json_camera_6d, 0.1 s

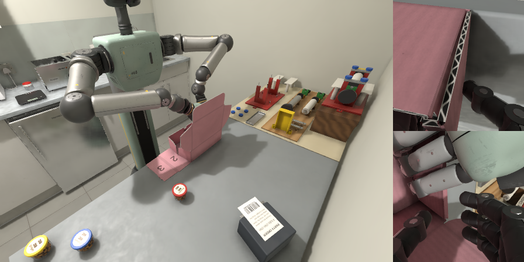R 78 -59 905, 71 27 65, 35 -94 -1, 34, tips 0 -42 150, 23 11 147, 0 11 147, -23 10 147. L 75 -9 990, 28 95 13, 73 -30 62, 6, tips 0 12 144, 23 -10 145, 0 -11 146, -23 -12 147. Base. Camera 613, -4 -80 -59
{"right": {"position": [0.078, -0.059, 0.905], "rotation": [-0.604, -0.232, 0.762, 0.353, -0.936, -0.006], "gripper": 0.034, "thumb": [0.000, -0.042, 0.150], "index": [0.023, 0.011, 0.147], "middle": [0.000, 0.011, 0.147], "ring": [-0.023, 0.010, 0.147]}, "left": {"position": [0.075, -0.009, 0.990], "rotation": [-0.625, 0.075, 0.777, 0.728, -0.303, 0.615], "gripper": 0.006, "thumb": [0.000, 0.012, 0.144], "index": [0.023, -0.010, 0.145], "middle": [0.000, -0.011, 0.146], "ring": [-0.023, -0.012, 0.147]}, "base": [0.000, 0.000, 0.000]}

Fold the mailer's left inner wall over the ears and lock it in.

{"right": {"position": [0.041, -0.056, 0.875], "rotation": [-0.624, -0.247, 0.742, 0.361, -0.933, -0.007], "gripper": 0.031, "thumb": [0.000, -0.027, 0.146], "index": [0.023, 0.020, 0.147], "middle": [0.000, 0.020, 0.147], "ring": [-0.023, 0.019, 0.147]}, "left": {"position": [0.075, -0.008, 0.992], "rotation": [-0.622, 0.082, 0.779, 0.729, -0.303, 0.614], "gripper": 0.007, "thumb": [0.000, 0.013, 0.144], "index": [0.023, -0.011, 0.144], "middle": [0.000, -0.012, 0.146], "ring": [-0.023, -0.013, 0.147]}, "base": [0.000, 0.000, 0.000]}
